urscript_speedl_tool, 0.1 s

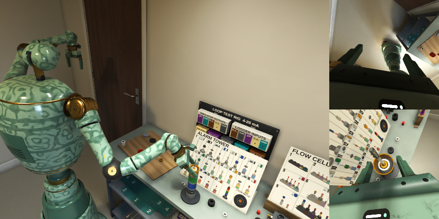R 187 740 760, 66 75 -10, -14 -1 -99, 64. L -649 436 1466, 0 100 0, 91 0 -40, 110. Base. Camera 943, 2 46 89, 100 -4 0

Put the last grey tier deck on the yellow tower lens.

speedl(in_tool([-0.031, 0.005, -0.061, 0.00, 0.00, 0.00]), a=5) # right
rq_move(106) # right
speedl(in_tool([0.000, 0.000, 0.000, 0.00, 0.00, 0.00]), a=5) # left
rq_move(0) # left
set_base([0.000, 0.000, 0.00])
